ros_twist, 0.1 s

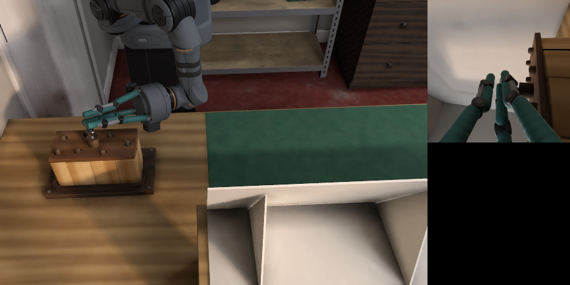R 595 -109 1031, 55 -81 21, -46 -50 -74, 15. Base. Camera 1332 154 1718, -69 3 -73, 4 100 -1

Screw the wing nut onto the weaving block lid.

twist: {linear: {x: -0.004, y: -0.007, z: -0.022}, angular: {x: 0.00, y: 0.00, z: 0.00}}
gripper: {position: 0.000}
cmd_vel: {linear: {x: 0.000, y: 0.000}, angular: {z: 0.00}}
